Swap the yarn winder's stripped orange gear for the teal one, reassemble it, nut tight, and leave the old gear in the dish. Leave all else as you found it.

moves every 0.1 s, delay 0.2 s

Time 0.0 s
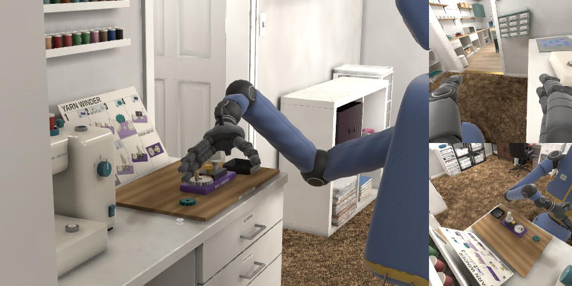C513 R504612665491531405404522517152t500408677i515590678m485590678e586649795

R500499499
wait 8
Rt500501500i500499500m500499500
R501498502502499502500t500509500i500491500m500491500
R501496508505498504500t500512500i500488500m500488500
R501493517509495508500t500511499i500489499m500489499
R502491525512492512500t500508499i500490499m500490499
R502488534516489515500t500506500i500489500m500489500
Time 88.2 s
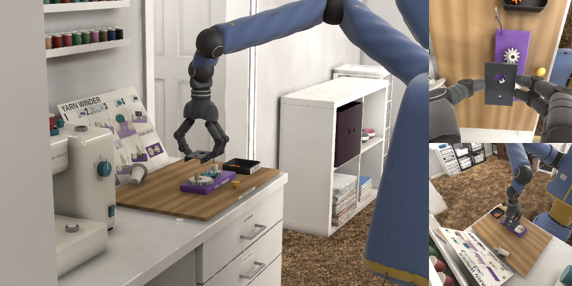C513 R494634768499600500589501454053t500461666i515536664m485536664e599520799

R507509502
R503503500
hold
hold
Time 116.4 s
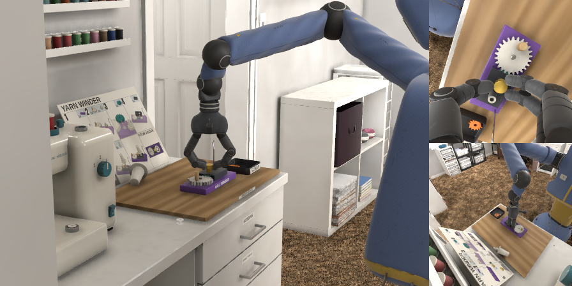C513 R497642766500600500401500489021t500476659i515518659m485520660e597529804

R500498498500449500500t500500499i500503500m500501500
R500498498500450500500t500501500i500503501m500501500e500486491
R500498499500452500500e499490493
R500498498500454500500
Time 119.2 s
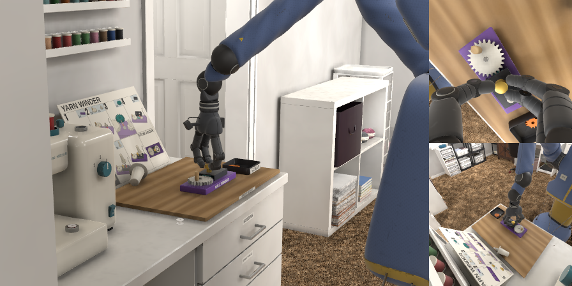C513 R497642766500600500443500582017t500479659i515518660m485519660e593490763

Rt500506497i500495498
R500499499500504500500t500507497i500495498m500495498
R499499499500522500500e503517530
R500499500500542500500t500508497i500496498m500494498e507528547
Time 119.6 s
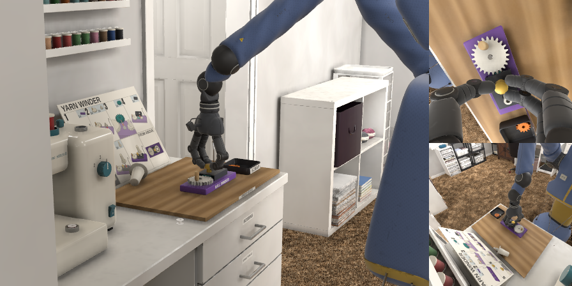C513 R497642766500600500440500580016t500479658i515517659m485518659e593491763

R500499500500554500500i500495498
R500499500500556500500
R500499499500556500500
R501499499500556500500m500494498
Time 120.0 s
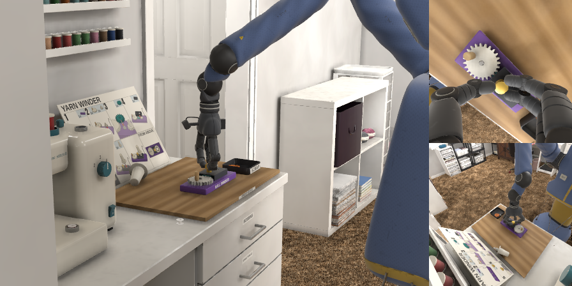C513 R497642766500600500495500600015t500480658i515516659m485518659e596500778

R501500499500555500500e500520520
R501500499500553500500
R502499499500552500500
R502500499499553500500e500520518
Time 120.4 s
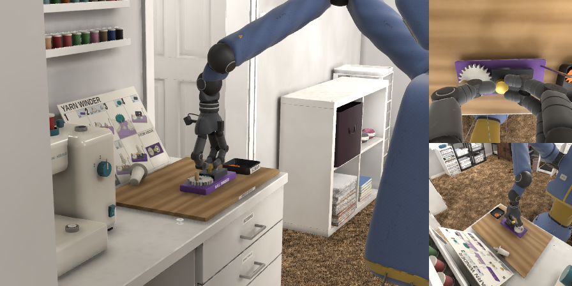C513 R497642766500600500568500573014t500480658i515516659m485518659e597507787

R502500498500553500500
R502500498500552500500
R502500497500552500500
R502500497500553500500e498520513
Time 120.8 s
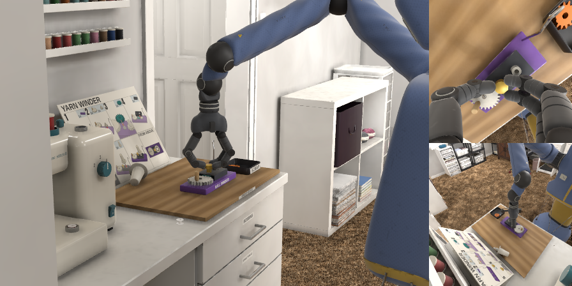C513 R497642766500600500600500506014t500480658i515515659m485517659e598515794

R501500497500553499500
R501500497500552500500
R501500497500552500500e497519511
R501500497500552500500
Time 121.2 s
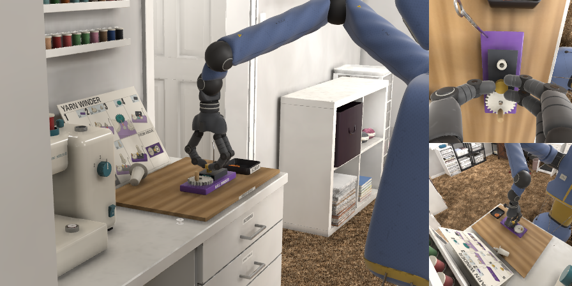C513 R497642766500600500576500435014t500480658i515515659m485517659e598522800

R500500497500552500500
R500500497500551500500e497517508
R500500497500550500500
R499500497500550500500
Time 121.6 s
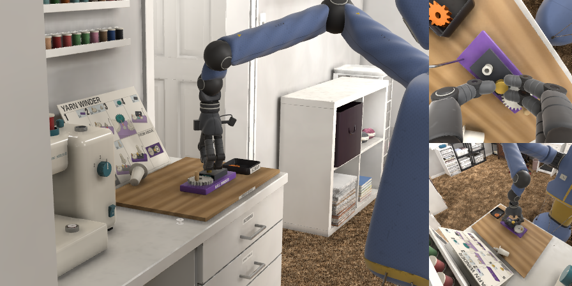C513 R497642766500600500511500401014t500480658i515515659m485517659e597529804

R499500497500550500500e497517507
R499500497500550500500
R499500497500550500500e497515505
R499500498499550500500
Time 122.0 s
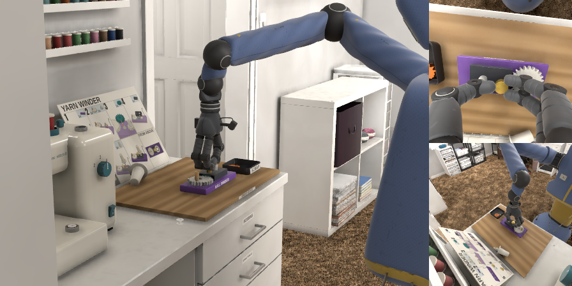C513 R498642766500600500442500418014t500480658i515515659m485517659e597535807

R499500498499550500500e497514505
R499500499500549500500
R498499499500548500500e498498498
R499499499500541500500t500505498i500497498m500497499e499493496
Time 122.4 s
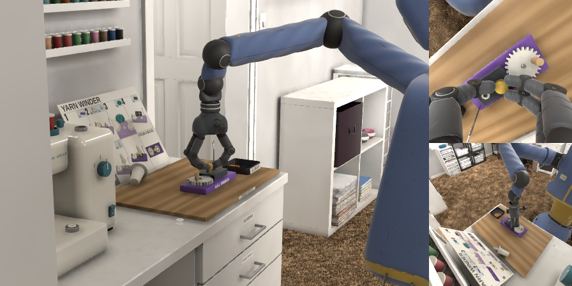C513 R498642766500600500403500477014t500480658i515515659m485517659e596540809

R499499499500524500500t500501500i500499500m500499500e499492495
R499498499500502500500t500499500i500501500m500501500e500487493
R499497499500479500500t500498500i500503500m500503500e501480490
R499495499500462500500t500497500i500504500m500504500
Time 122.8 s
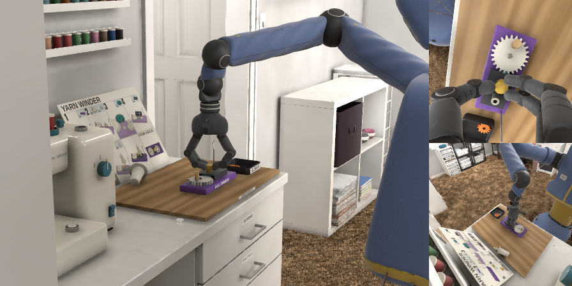C513 R497642766500600500403500524015t500479658i515515659m485517659e597535806

R500495499500453500500t500497500i500504500m500504500e501485493
R500496499500449500500t500498499i500503500e501484492
R500498499500449500500t500499500i500503500e500485491
R500498498500449500500i500503500m500501500
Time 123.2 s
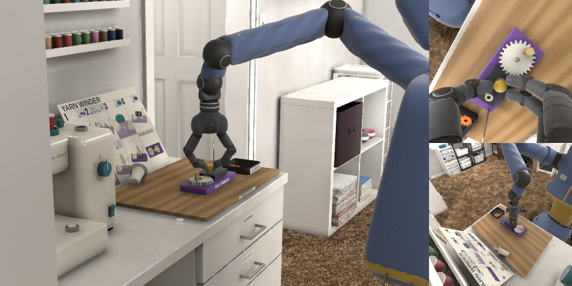C513 R497641766500600500405500470023t500475658i515519659m485521660e597527803

R500498498500450500500i500503501
R500498499500452500500t500501500m500501500
R500498499500454500500
R500499499501453500500
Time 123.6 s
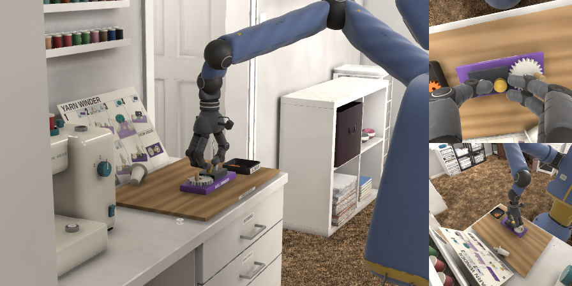C513 R497641766500600500449500414026t500474658i515523660m485523660e598522799

R500498498501450500500
R500498498500448500500
R500499498500448500500e499486489
R500499499500448500500
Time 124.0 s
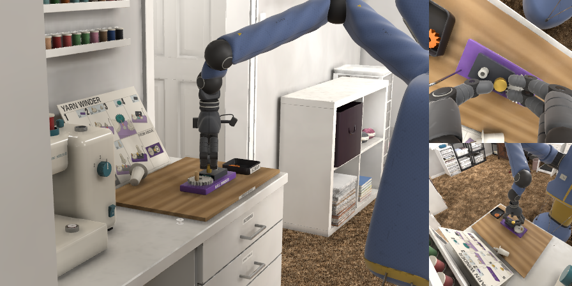C513 R497641766500600500517500402026t500475658i515523660m485523660e598517796

R500498499501447500500e498483485
R500498499500447500500
R500498499500448500500e498484484
R500499499500448500500
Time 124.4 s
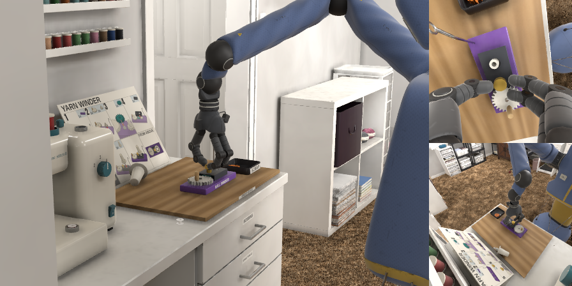C513 R497641766500600500581500441026t500475658i515523660m485523660e597509789

R500499499500448501500
R500498498500447501500e498485482
R501498499500446500500
R500498498501445500500
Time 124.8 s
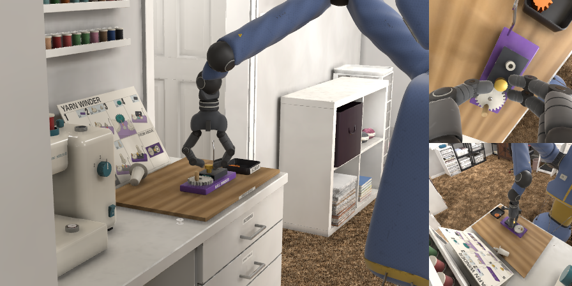C513 R497641766500600500599500513026t500475658i515523660m485523660e597502782

R500499498500445500500e495486479
R500498499500445501500
R500498499500445501500
R501499499500446500500
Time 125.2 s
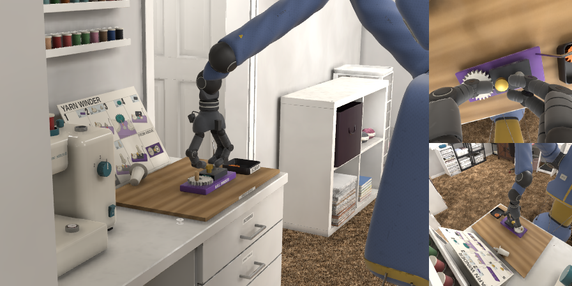C513 R497641766500600500560500580026t500475658i515523660m485523660e595495772

R500500498500448500500
R499501499500450500500t500505500i500495500m500495500e493495485
R500502499501450500500e495500494
R500502500501455500500i500495500e497503501
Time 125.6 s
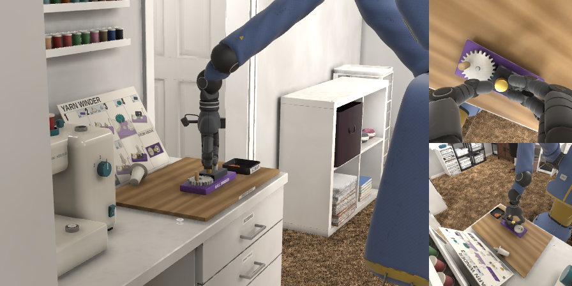C513 R497641766500600500487500599025t500475658i515523660m485523660e594491763

R500501499500472500500t500499500i500500499m500501500
Rt500501499i500499499m500499499
Rt500505497i500496498m500496498
Rt500507497i500494498m500494498
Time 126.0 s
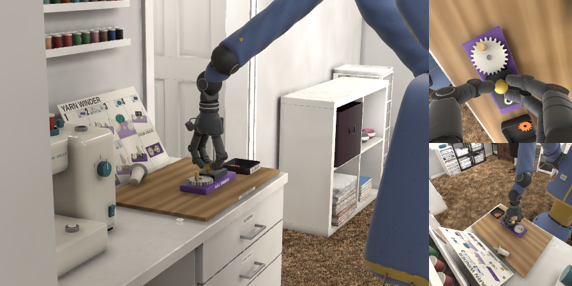C513 R497642766500600500440500580019t500478658i515519660m485520660e593491763

R500499499500505501500e501507511
R500499499500525501500t500508498i500496499m500494498e507524541
R500500500500545500500m500493498e510545568
R500500500499555500500t500507497i500495498m500492497e508560575
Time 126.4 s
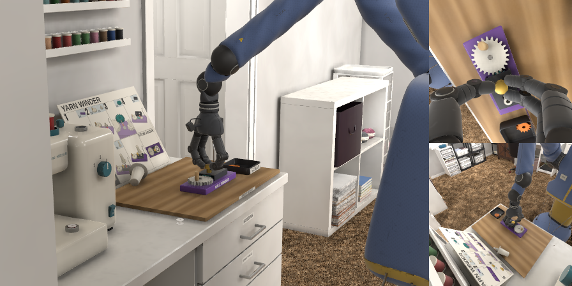C513 R497642766500600500444500583015t500480657i515516659m485519659e595494769

R501500500500555499500t500508497e504554557
R501500500500554499500
R502500499500553499500
R502500499500552500500
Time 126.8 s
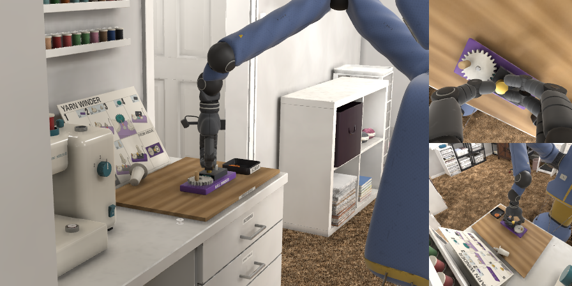C513 R497642766499600500517500599014t500480658i515515659m485518660e597513793

R502500499500552500500
R503500498500550499500e498517510
R503500498500548499500
R502500497500547500500e498509505
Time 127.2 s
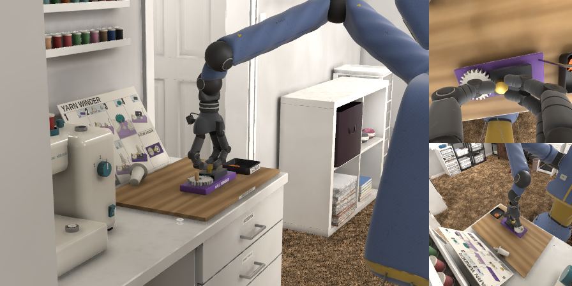C513 R497642766499600500579501561014t500480658i515515659m485518660e598520798

R502500497500549500500
R502500497500551500500
R502500497500552500500e498518509
R502500496500552500500
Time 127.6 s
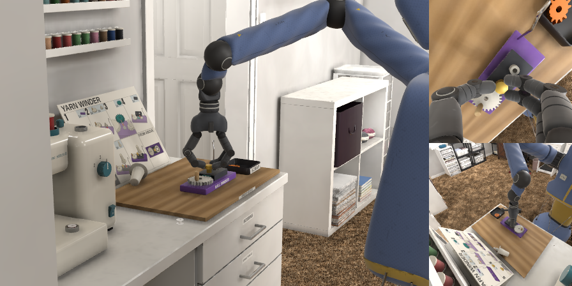C513 R497642766500600500600500496014t500480658i515515659m485518660e597525801

R501500496499547500500e498504501
R500500496499540500500e498497497
R500499496500536500500e497501499
R500500496500535500500e497499497
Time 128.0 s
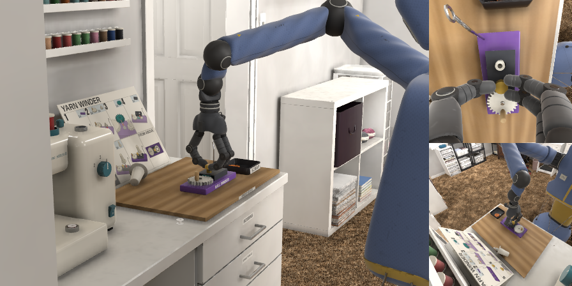C513 R497642767500600500574500433014t500480658i515515659m485518660e598527802

R500500496500535500500e497497496
R499499496500535500500e497503500
R499499496500535500500e497510504
R499499497500534500500e498501499
